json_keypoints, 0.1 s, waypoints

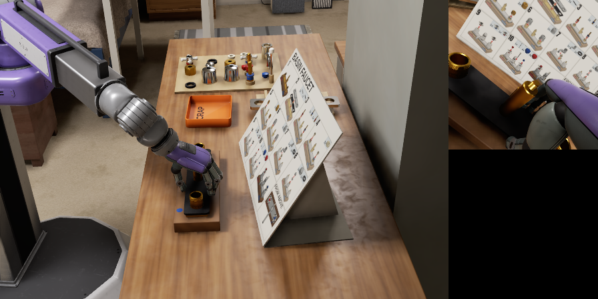R 622 -399 45, 0 4 -100, 99 16 1, 50, tips 16 15 122, 21 80 123, 4 80 123, -12 79 119, -28 76 107. Camera 832 -1480 824, -11 84 -53, 99 11 -4
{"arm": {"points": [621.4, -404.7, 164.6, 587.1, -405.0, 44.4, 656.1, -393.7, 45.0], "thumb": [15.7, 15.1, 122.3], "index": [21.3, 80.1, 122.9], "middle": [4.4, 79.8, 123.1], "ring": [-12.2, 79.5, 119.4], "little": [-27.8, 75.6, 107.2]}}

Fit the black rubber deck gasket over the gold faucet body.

{"arm": {"points": [622.4, -405.0, 164.1, 586.3, -405.3, 44.1, 657.3, -393.7, 44.3], "thumb": [15.2, 14.5, 122.3], "index": [21.3, 81.1, 122.9], "middle": [4.4, 80.8, 123.1], "ring": [-12.2, 80.1, 118.9], "little": [-27.8, 76.3, 107.5]}}
